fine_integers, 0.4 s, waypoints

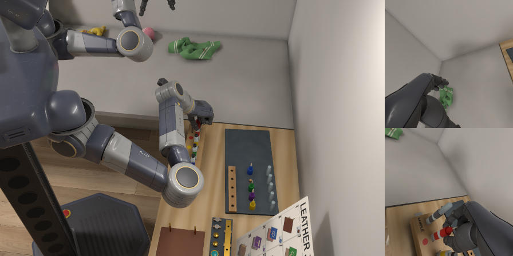R 486 -84 113, 0 0 -100, 99 15 1, 2, tips 9 34 125, 22 58 126, 6 45 70, -10 42 62, -22 41 56. L 478 263 381, 0 0 -100, -100 0 0, 96, tips 15 12 123, 21 -106 124, 4 -106 125, -13 -107 122, -28 -104 102. Base. Camera 97 -908 1041, 28 63 -72, 91 -40 0
48639,-8375,11336,20458,23803,66,183,871,3444,12457,2223,5766,12572,625,4488,6992,-995,4158,6220,-2177,4092,5591,47764,26268,38136,22208,-22219,-9,9600,1509,1201,12308,2107,-10567,12423,400,-10621,12530,-1251,-10690,12154,-2812,-10438,10221,0,0,0

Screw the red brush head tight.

48618,-8355,11309,20461,23804,61,0,1936,4668,12070,1726,4744,12166,624,4479,6991,-998,4158,6238,-2148,4094,5591,47761,26277,38138,22204,-22216,-18,9600,1509,1202,12308,2107,-10567,12423,400,-10621,12530,-1251,-10690,12154,-2812,-10438,10221,6,2,0
